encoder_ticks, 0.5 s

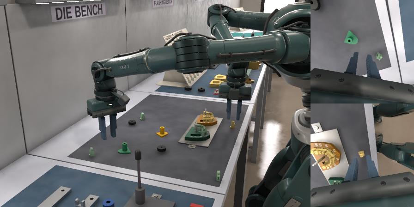R joints 98 2 -114 123 -96 66 -152, 238 23 913, 0 0 -100, -100 -4 0, 22. L joints 89 39 -107 58 99 -75 -18, 583 341 922, -1 0 -100, 58 81 -1, 22. Torso joints 439. Base. Camera 100 1180 1355, 34 -88 -33, -93 -36 -1
3160,2071,746,3443,952,2794,319,22,3066,2497,829,2712,3177,1192,1844,22,439,0,0,2048

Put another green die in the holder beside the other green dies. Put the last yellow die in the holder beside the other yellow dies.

3160,2073,745,3445,950,2792,319,22,3008,2393,871,2405,3202,1166,1558,22,439,0,0,2048
